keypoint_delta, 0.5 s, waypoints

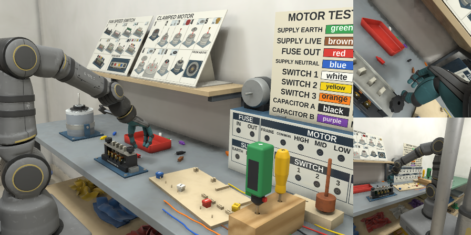R -123 353 1083, 0 100 1, 78 -1 63, 23, tips 19 26 103, 20 62 106, 5 62 106. Base. Camera 442, 0 23 97, 100 0 0

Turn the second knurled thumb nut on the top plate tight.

R473501495491501491510501507t490487502i500501500m500500500 B500500500
